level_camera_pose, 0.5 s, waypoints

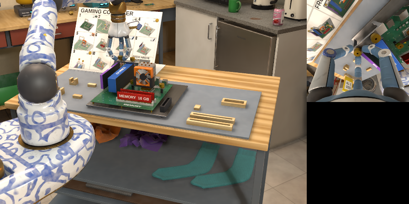R -146 515 1545, 0 100 0, -7 0 -100, 26, tips 0 -22 147, 17 11 146, -18 11 146. Base. Camera 638, -1 43 90, 100 2 0
R463629636500600500493500400026t500500500i500500500m500500500 B500500500

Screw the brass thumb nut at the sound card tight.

R463628636500600500544500410028t500499500i501500500m498501500
